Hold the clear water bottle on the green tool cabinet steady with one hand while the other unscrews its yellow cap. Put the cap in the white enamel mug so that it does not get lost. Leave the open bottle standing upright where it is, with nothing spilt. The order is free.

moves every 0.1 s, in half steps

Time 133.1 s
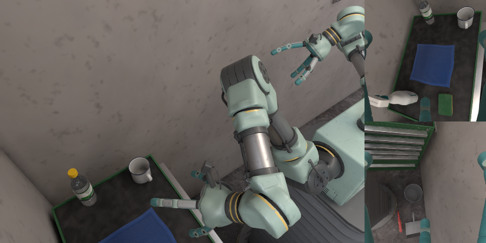C548 R589658452427566483488513598142t500418647i571541647m429541647e665662506 L494657325429560535540494592142t500582647i571459647m429459647e532601370

R502498499 L502498499t500499500i499501500m501501500
L498502500500502502500t500491500i492505500m508505500
L489506502497504503500t500491502i494503502m506503502
L471516507494506509500t500484504i479512505m521512505
L452528511488510514500t500498499i497502499m503502499
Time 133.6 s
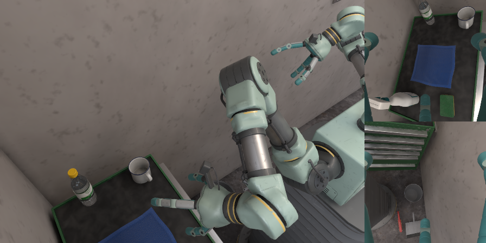C548 R589658452427566482488513598142t500418647i571541647m429541647e665662506 L492658325428560536541496591129t500572648i563464649m437464649e531602370

L427540519485514519500t500502498i500500498m500500498
L408550525480516524500t500505497i505497496m495497496
L392556531477518527500t500499499i502499498m498499498
L384558536475516529500t500488502i485508502m515508502
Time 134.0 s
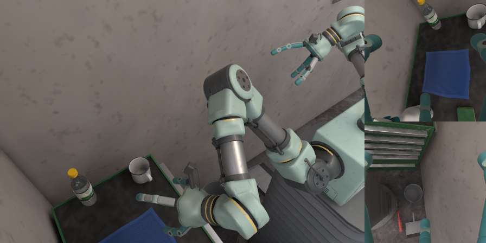C548 R589658452427566482488513598142t500418647i571541647m429541647e665662506 L481664328425556536548507588127t500573647i561465647m439465647e521610373

L383558542474516531500t500498500i499500500m501500500
L384558546474516531500i502499500m498499500e435602554
L385560548474516533500e441608558
L388562553474516533500i504498499m496498499
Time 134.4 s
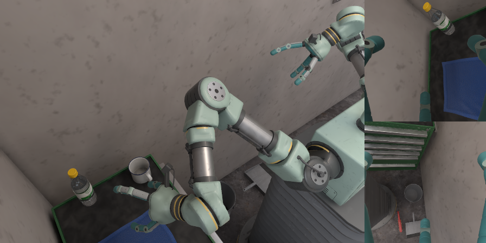C548 R589658452427566483488513598142t500418647i571541647m429541647e665662506 L459675336420547536553530579122t500570647i559466647m441466647e510625380

L390564556473516535500
L393564560473516535500
L396566565473516535500
L399566570473516537500
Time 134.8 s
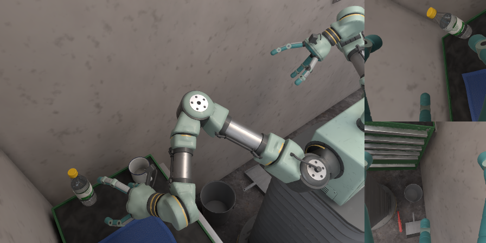C548 R589658452427566483488513598142t500418647i571541647m429541647e665662506 L441686345415538537552551568124t500570647i561465647m439465647e503646389

L402566575471514536500
L403566577471514536500e499612547
L407564580471510534500
L408560583472508532500
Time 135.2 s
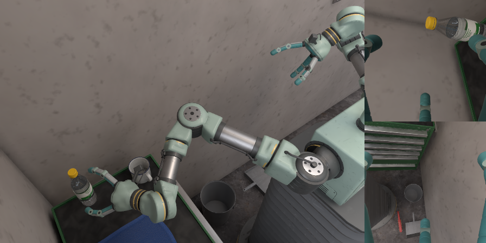C548 R589658452427566482488513598142t500418647i571541647m429541647e665662506 L426695355412528539547568556124t500570647i561465647m439465647e502664397

L415552578475504529500
L425542570478502523500
L441530558483502519500
L459520543488500514500
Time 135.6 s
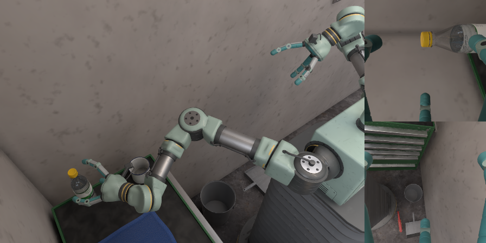C548 R589658452427566482488513598142t500418647i571541647m429541647e665662506 L411705369409519538536583543124t500570647i561465647m439465647e503673401

L475510527
hold
hold
hold
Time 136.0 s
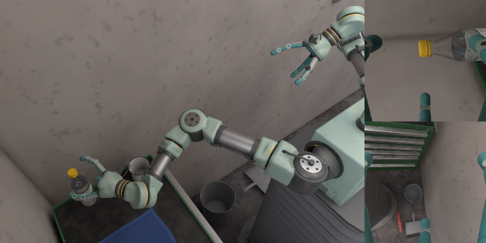C548 R589658452427566482488513598142t500418647i571541647m429541647e665662506 L407707372409517537533585541124t500570647i561465647m439465647e504675401

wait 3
L506494499
L507492498
hold
hold
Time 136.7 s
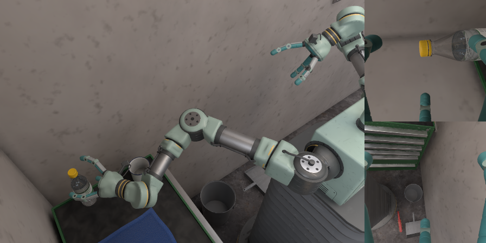C548 R589658452427566482488513598142t500418647i571541647m429541647e665662506 L408706372409517537533585541124t500570647i561465647m439465647e504675402

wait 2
L504496499498500501500
L503494495496500501500
L503492486489500503500
L502488474480498505500
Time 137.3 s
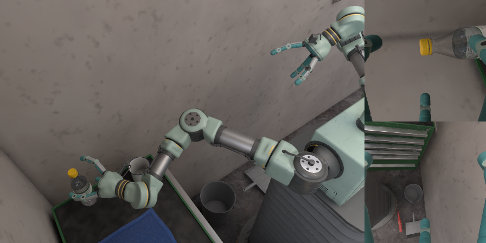C548 R589658452427566482488513598142t500418647i571541647m429541647e665662506 L408706371409518537532586539124t500570647i561465647m439465647e504675402

L504484460471498509500
L503478445460496511500
L504470433449496514500
L506462425438496518500
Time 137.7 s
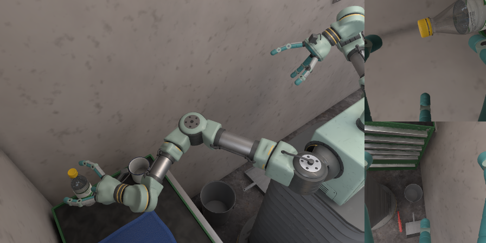C548 R589658452427566482488513598142t500418647i571541647m429541647e665662506 L408703362407520531526595518124t500570647i561465647m439465647e503678400

L507450421427496519500e494548484
L509438422417498521500e495558480
L512426427406500523500
L514414433397500525500
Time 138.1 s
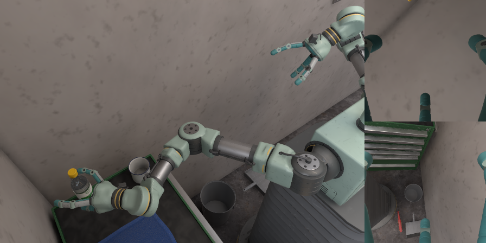C548 R589658452427566482488513598142t500418647i571541647m429541647e665662506 L408694350404521520515595473124t500570647i561465647m439465647e502686397

L517404447391502527500
L519396465382504527500
L522390487376508526500
L522388511370510526500
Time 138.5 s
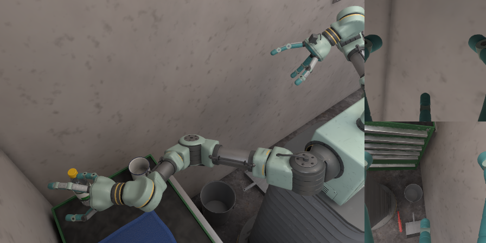C548 R589658452427566482488513598142t500418647i571541647m429541647e665662506 L411678344402517510502560420124t500570647i561465647m439465647e501696392

L524390539366512525500e503572455
L526396562364514527500e504574450
L527406583364514525500e504570441
L528418595367514523500e502562433
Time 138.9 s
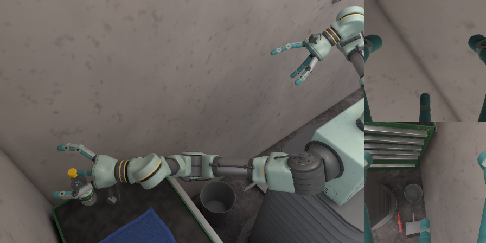C548 R589658452427566482488513598142t500418647i571541647m429541647e665662506 L414661353401510507492489401124t500570647i561465647m439465647e501708383

L528434604374514521500e498552421
L526452603380514518500e495542408
L523470600390512514500e492530397
L516490594398508512500e490516387
